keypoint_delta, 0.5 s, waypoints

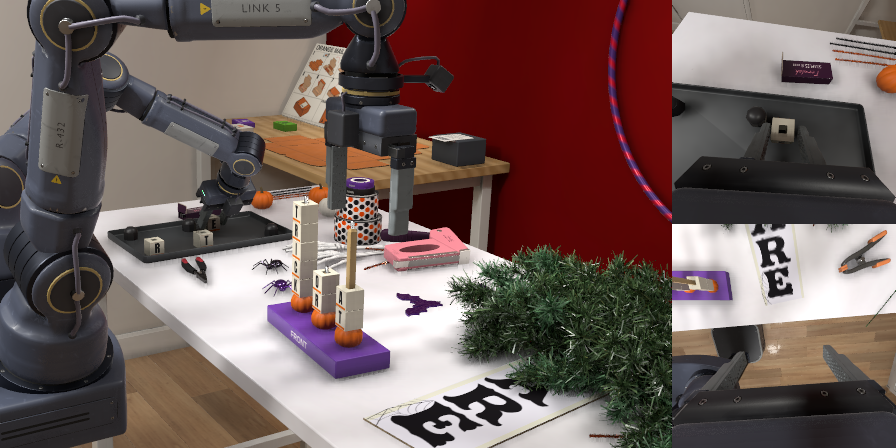R 41 268 997, 0 100 0, 54 0 -84, 110. L -250 544 1912, -37 77 52, 81 0 58, 39. Base. Camera 571, 1 27 96, 100 -3 0

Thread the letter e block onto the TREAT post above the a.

R500500500500500500500500500 L500500499493500495509499507
